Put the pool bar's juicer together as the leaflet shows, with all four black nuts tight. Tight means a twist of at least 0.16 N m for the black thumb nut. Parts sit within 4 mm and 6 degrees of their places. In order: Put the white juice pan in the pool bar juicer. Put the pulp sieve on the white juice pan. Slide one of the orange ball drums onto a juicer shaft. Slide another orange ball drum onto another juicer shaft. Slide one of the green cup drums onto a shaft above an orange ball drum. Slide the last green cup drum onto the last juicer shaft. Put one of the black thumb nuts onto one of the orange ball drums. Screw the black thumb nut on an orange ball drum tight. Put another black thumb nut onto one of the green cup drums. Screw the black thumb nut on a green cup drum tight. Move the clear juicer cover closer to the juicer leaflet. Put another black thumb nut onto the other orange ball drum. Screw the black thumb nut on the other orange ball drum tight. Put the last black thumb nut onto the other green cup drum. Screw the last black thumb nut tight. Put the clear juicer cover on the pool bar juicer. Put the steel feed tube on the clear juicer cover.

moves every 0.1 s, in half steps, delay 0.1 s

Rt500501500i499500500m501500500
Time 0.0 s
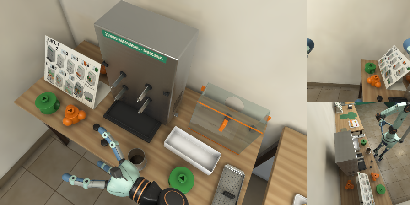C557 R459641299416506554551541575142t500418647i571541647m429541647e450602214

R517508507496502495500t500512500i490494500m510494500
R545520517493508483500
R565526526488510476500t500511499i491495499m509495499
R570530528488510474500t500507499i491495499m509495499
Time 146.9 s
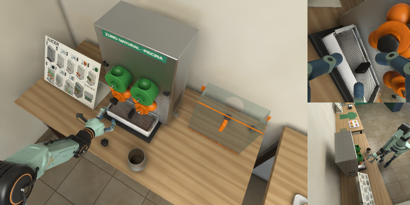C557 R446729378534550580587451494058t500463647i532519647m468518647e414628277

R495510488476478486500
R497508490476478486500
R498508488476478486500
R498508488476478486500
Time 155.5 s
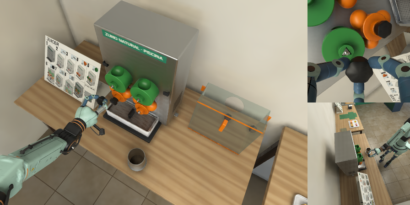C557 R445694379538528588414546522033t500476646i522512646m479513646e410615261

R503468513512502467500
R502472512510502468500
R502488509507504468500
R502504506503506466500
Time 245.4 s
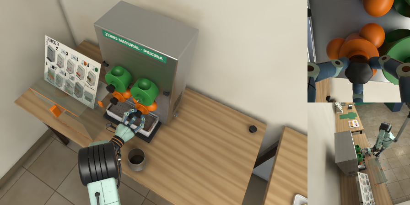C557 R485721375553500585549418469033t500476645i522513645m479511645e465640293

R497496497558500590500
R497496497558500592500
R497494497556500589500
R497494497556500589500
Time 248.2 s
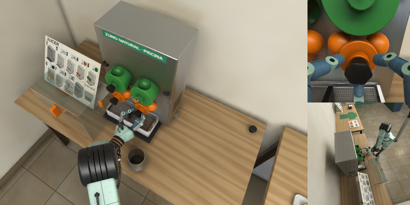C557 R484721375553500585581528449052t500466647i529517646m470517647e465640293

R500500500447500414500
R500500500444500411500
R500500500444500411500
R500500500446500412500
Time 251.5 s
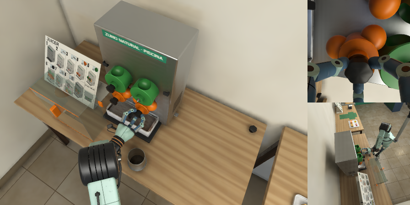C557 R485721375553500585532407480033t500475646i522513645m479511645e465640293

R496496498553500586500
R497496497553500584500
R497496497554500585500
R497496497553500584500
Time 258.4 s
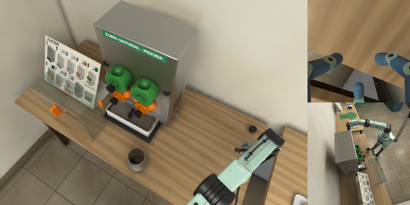C557 R624753333507600505552491585058t500463647i532518647m468519647e551676277

hold
hold
hold
hold
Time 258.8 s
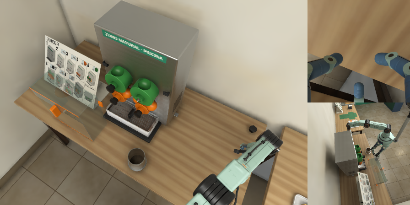C557 R624755333508599506552491585058t500463647i532518647m468519647e551676277

B504499500
B513496500
B526491500
B538487500
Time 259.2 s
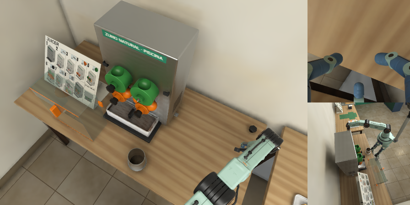C557 R626754338509599506552490585058t500463647i532518647m468519647e554676282

B548484500
B554482500
B557481501
B555481501
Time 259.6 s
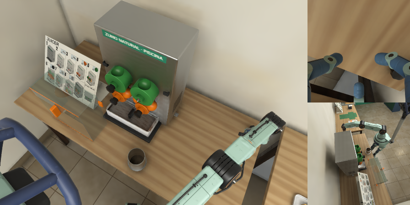C557 R636755357508599506552490585058t500463647i532518647m468519647e561676298

B550483500
B540486500
B531490500
B517495500
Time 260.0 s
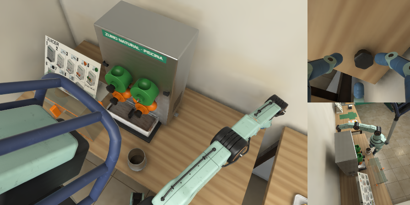C557 R646755377508599506552491585058t500463647i532518647m468519647e572676319

hold
R499496496
hold
hold
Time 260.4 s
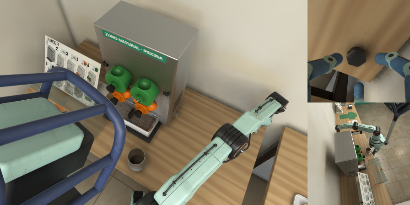C557 R646755379508599506552491585058t500463647i532518647m468519647e574676323

hold
hold
hold
R502508499501516502500
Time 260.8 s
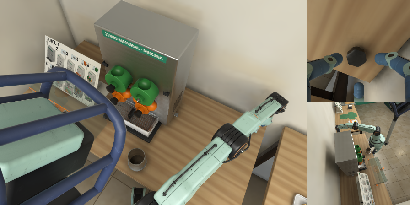C557 R646755379508599506552491585058t500463647i532518647m468519647e574676323

R502516499504532502500
R503518497504536502500
R504516499503534503500
R503522500503532503500
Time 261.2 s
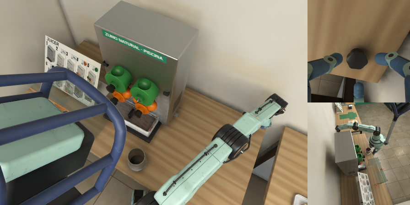C557 R647758379508599506570490571058t500463647i532518647m468519647e574677323

R502528499503526500500
R500532500502514499500
R500532500
R500520500
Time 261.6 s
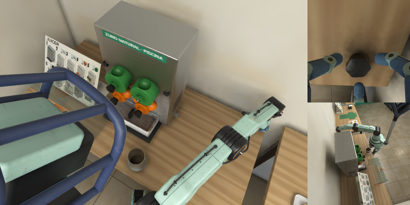C557 R647764379508599506580490559058t500463647i532518647m468519647e575681323

R500506500500500500500
hold
hold
Rt500513500i489494500m510494500
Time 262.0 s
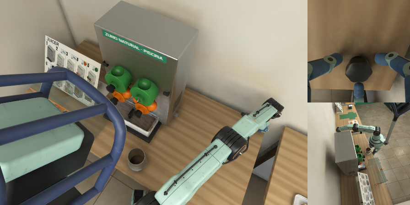C557 R647766379508599506580490559058t500463647i532518647m468519647e575683323

hold
Rt500513500i489494500m511493500
Rt500505498i495497498m506496498
Rt500514494i484491492m517490492
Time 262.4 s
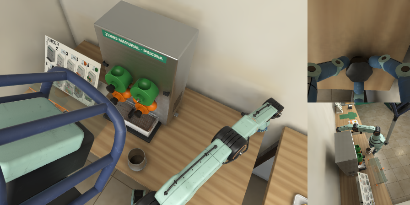C557 R647766379508599506580490559036t500475647i523513647m476514647e575683323

Rt500523488i472484483m529483482
Rt500527486i468482479m532481478
Rt500524488i472484482m530482481
Rt500518491i478488488m523486487
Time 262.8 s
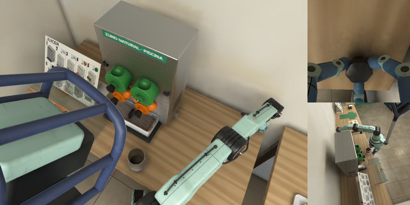C557 R647766379508599506580490559033t500477646i521512646m478513646e575683323

hold
hold
R494456505502494499500
R487416509502486499500
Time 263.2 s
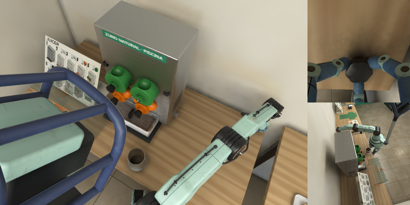C557 R647765379508599506580490560033t500476646i521512646m477513646e575683323

R475416514500476494500t500520491i476487487m525485486
R470448518502470493500t500518492i478488488m523486487
R480474514502480496500
R494492505
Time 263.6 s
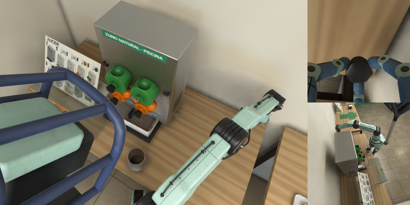C557 R642750382511599510567485572033t500476646i521512646m477513646e570666324

R498500501500498500500
hold
hold
B499500500
B498502500
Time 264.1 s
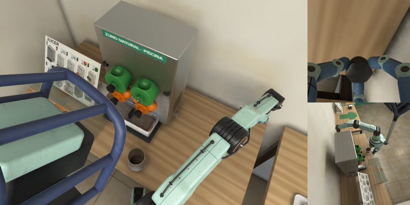C557 R642749383511599510566485574033t500476646i521512646m477513646e569665324

B495505500
R499498498 B491509500
B488513500
B485517500
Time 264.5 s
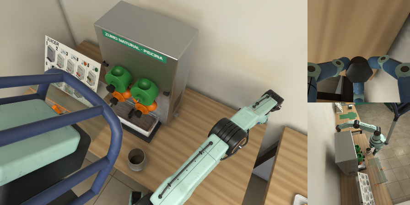C557 R640750381511599510566485573033t500476646i521512646m477513646e567665322

B481520500
B478523500
B475526500
B473528501
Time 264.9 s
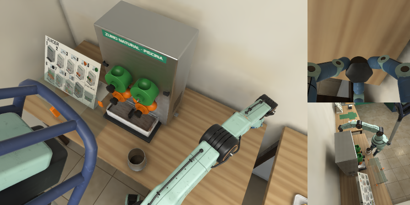C557 R630750374511599510566485573033t500476646i521512646m477513646e557665315

B471531501
B469533500
B468535500
B466536500
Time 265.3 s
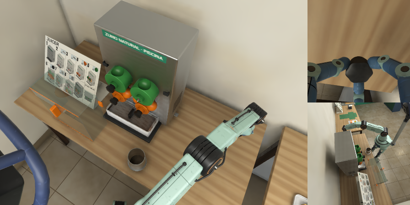C557 R613750362511599510566485574033t500476646i521512646m477513646e537665301

B465536500
B464537500
B465537500
B465538501
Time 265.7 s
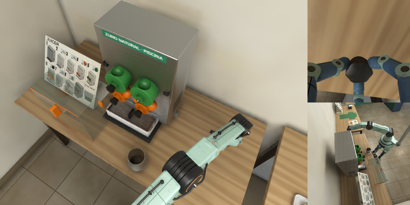C557 R596749350511599510566485574033t500476646i521512646m477513646e524665291

B465538501
B465537500
B466535500
B468533500
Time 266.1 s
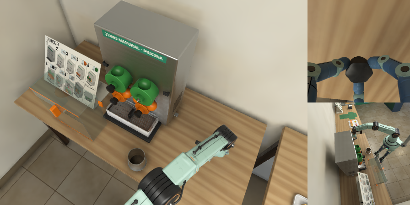C557 R578749337511599510566485574033t500476646i521512646m477513646e505665278

B471531500
B472530500
B474527500
B477524500
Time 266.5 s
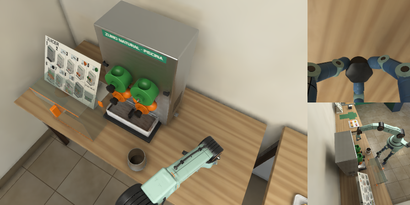C557 R560749324511599510566485574033t500476646i521512646m477513646e486665264

B480521501
B483518501
B486515500
B490511500
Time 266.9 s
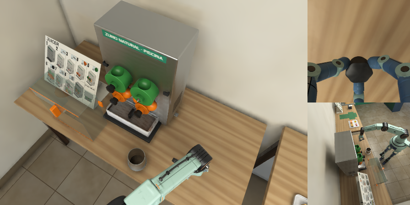C557 R550749317511599510566485574033t500476646i521512646m477513646e477665258

B494507500
B497503500
hold
hold
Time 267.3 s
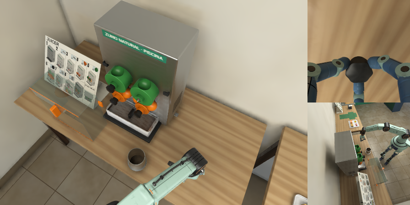C557 R547749315511599510566485574033t500476646i521512646m477513646e475665256

R485486510502484496500
R470472520504470489500
R463468521504466486500t500520491i476487487m525484485
R463470521504464486500t500518492i478488489m523485487
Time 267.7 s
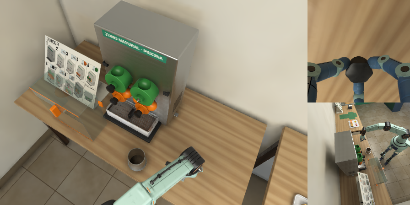C557 R543746318515598514554480582033t500476646i521512646m477513646e469655256

R464470523503464485500
R466470521504466483500t500520491i476487487m525485486
R466470521504466483500t500518492i478488488m524486487
R467470520504466483500t500520491i476487487m525485486
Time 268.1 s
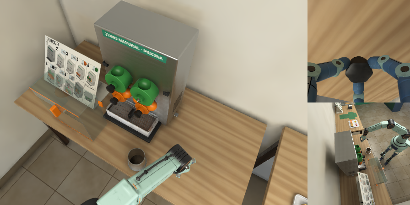C557 R536739323522595522527472592033t500476646i521512646m477513646e461644255

R468470522503468482500t500518492i478488488m523485487
R467470523503468482500t500520491i476487487m525484485
R467472520503468482500t500518492i478488488m523485487
R469472519502470480500
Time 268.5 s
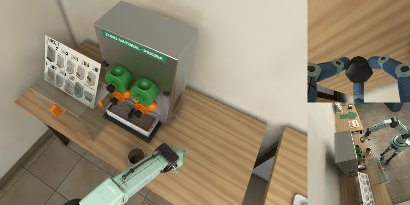C557 R529733328528591530502469595033t500476646i521512646m477513646e455638254

R466472521502470480500
R467474520503470479500
R467474520502470477500
R467472520502470477500t500520491i476487487m525485485
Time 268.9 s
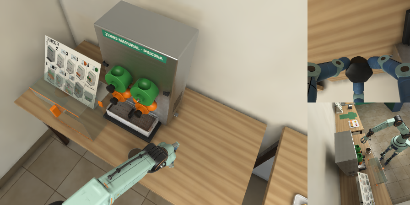C557 R522726333536585540472469591033t500476646i521512646m477513646e447629252

R468472522502470477500t500518491i478488488m524486486
R468472522501472476500
R470472520502472475500
R467474520502472475500
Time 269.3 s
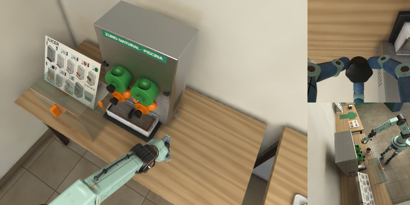C557 R515720337540578548450475583033t500476646i521512646m477513646e442626250

R469474519502474475500t500520491i476487487m525485485
R468472522502476475500t500518492i478488488m523485487
R467474520501476473500
R468474522501476473500
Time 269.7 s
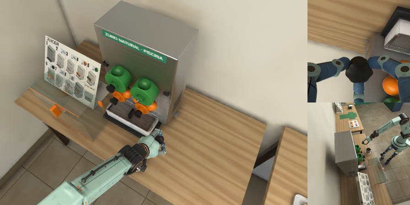C557 R509714342545569557430486571033t500476646i521512646m477513646e437622248

R468474522501478473500t500521490i475486486m527484484
R468474522501478470500t500520491i476487487m525485485
R467474520501478470500t500518492i478488488m524486487
R467474520501478470500t500519491i476487487m525485485
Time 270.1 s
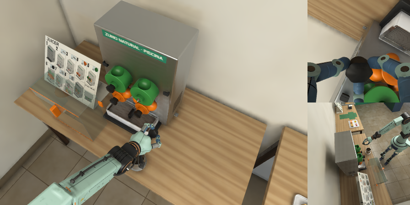C557 R502708346548558566418503557033t500476646i521512646m478513646e433620246

R468472522501480470500t500522489i473486484m528483482
R468472522501480470500t500520491i476487487m525485485
R468474522501482470500t500519491i477488487m524485486
R468474522501482467500t500521490i475487485m526484484
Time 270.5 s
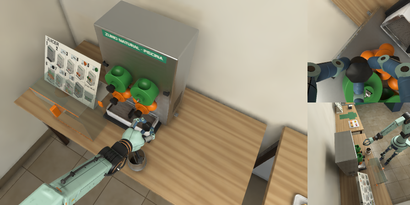C557 R495701351549547574413522544033t500476646i521512646m478513646e429618245

R468474522501482467500t500520491i475487486m526484485
R468472522503484466500i476487487m525485485
R467472520503486466500t500522489i474486484m528483482
R467474520503486466500t500525488i471484482m531481480
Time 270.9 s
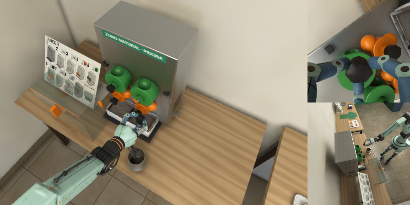C557 R487694356549532581417546532033t500476646i521512646m477513646e426617246

R468472522503486466500t500526486i469483480m532481478
R468474522503488466500
R471482519503490466500
R476494518503492466500
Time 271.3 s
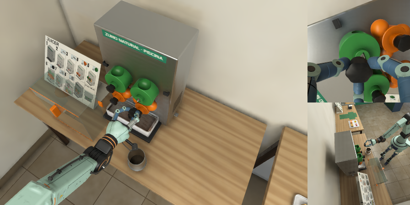C557 R481688360548520585428564526033t500477646i521512646m478513646e425618247

R485514513497494466500
R492532509493496467500
R508534522494498471500
R523528536496500480500
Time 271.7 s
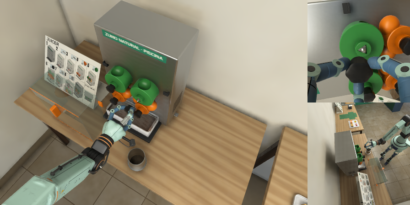C557 R477690363548509587446581521033t500477646i521512646m478513646e425622252

R518516527t500520490i475486485m527483483
R506504508500500497500t500519491i477487487m525484485
Rt500518492i477488488m524485486
R500500500i478488488
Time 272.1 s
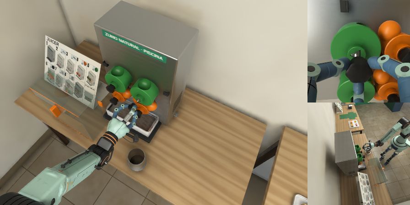C557 R480694368549506587454586520033t500477646i521512646m477513646e428627258

hold
R505500512
R511498522
R512498524500502500500
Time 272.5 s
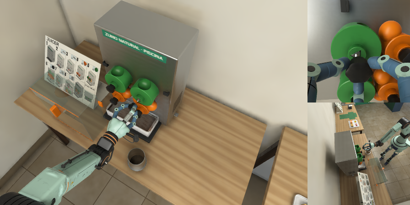C557 R481694370549506587454586520033t500476646i521512646m477513646e429628259

R511498519
R506500513
R505500509
hold
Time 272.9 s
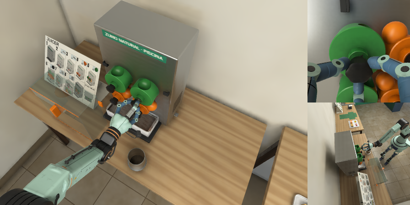C557 R483694374550506587454586520033t500476646i521512646m477513646e429630260

R501500502
hold
hold
R501500504
R504500507
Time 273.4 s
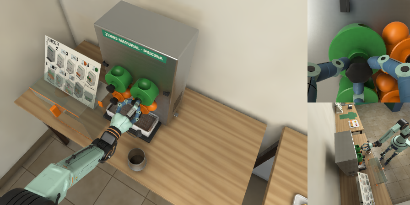C557 R483694374550506587454586520033t500476646i521512646m477513646e429630261

R504500507
R504500507501500502500t500521490i474487485m526484484
R504500507509500514500t500523489i471485483m529482482
R504500507516500525500t500526487i469483480m531481479
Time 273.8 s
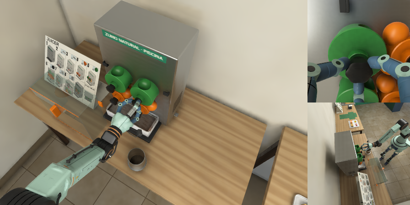C557 R484694375550506587453586521033t500476646i521512646m478513646e430631261

R504500507519500531500m531480479
R502500506519500531500i468484480
R502500506520500533500
R504500507520500533500
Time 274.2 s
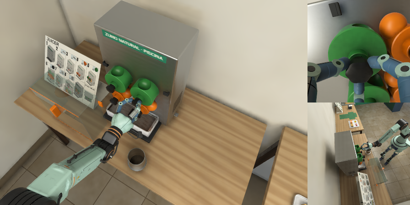C557 R484694375548505587437571531033t500477646i522511646m478513645e430631261

R504500507520500533500
R502500506519500531500
R502500506520500533500
R504502507520500533500
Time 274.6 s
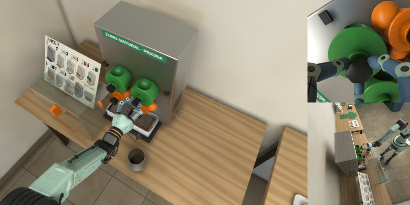C557 R484694375547503588421545541033t500476646i522511646m478513645e431632262

R502502506519500531500
R502500506520500533500
R502500506520500533500
R501502507520500533500
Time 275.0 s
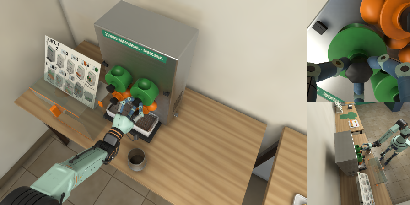C557 R484694375546502589413522545033t500476646i522511646m478513645e431632262

R501502507519498531500
R501500507517498533500
R501500507518500534500
R501502507520500533500
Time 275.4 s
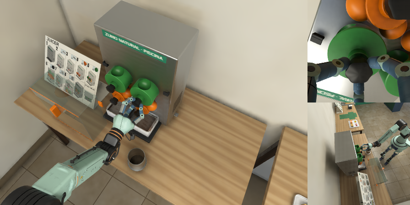C557 R484694375546500589411493546033t500476646i521511646m478513645e432633262

R501502507519500531500
R501500507519500531500
R501500507520498533500
R501500507519498531500
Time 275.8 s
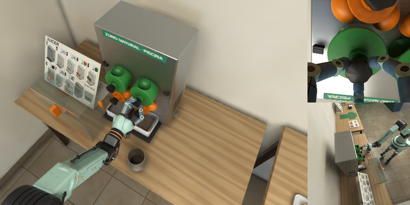C557 R484695375546498589416466543033t500476646i521511646m478513645e432633263

R501500507511500519500
hold
hold
Rt500520490i475489486m524484486
